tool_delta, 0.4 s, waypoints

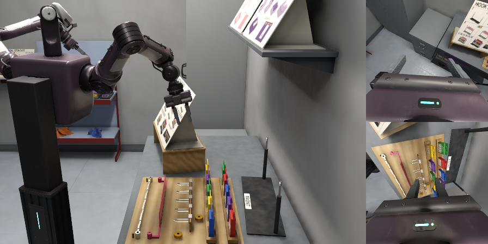R 3 504 1442, 26 95 -18, 96 -28 -7, 40. L -570 317 2075, 64 72 29, 41 0 -91, 110. Base. Camera 827, 0 33 94, 100 0 0

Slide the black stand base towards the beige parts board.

R536582561486507551500 L501500501500500500500
